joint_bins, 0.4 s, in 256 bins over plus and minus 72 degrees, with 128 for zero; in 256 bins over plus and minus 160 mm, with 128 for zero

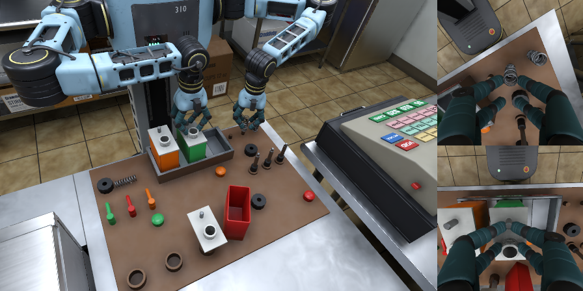R joints 93 27 -90 118 93 -90 2, 356 -30 153, 1 0 -100, 3 100 0, 3, tips 19 -12 128, 19 8 127, -19 18 130, -19 -19 130. L joints 101 57 -111 132 -94 77 133, 353 176 88, 0 0 -100, 51 86 0, 17, tips 19 17 131, 19 -16 131, -19 -14 130, -19 15 130. Torso joints 689. Base. Camera 862 -257 703, -55 36 -75, 46 88 9

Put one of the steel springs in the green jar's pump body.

128 128 128 128 128 128 128 0 128 127 129 128 128 129 128 128 128 128 128 128 129 128 129 128 129 129 128 2 128 125 127 128 132 127 128 133 127 128 123 127 128 128 128 128
